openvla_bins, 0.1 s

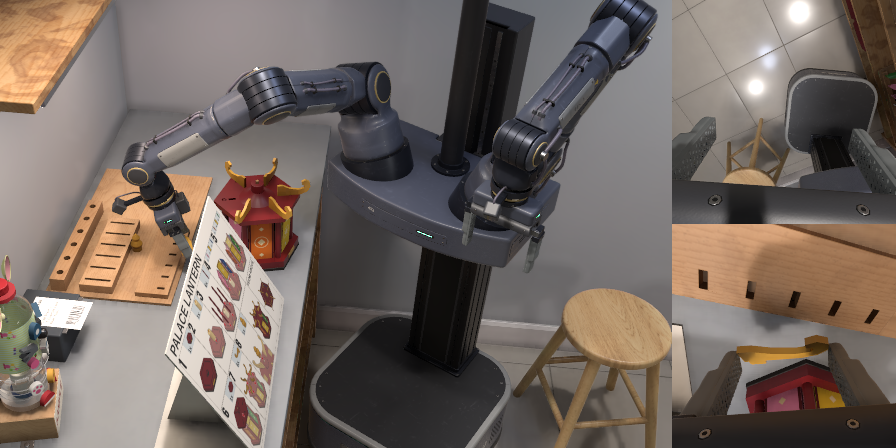R -329 35 1913, 29 70 66, -26 -60 75, 71. L 286 48 1551, -5 78 62, -82 -39 43, 110. Base. Camera 1292, 5 -78 -62

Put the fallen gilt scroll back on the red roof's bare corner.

126 126 127 125 113 129 142 128 128 128 128 128 128 255 128 128 128
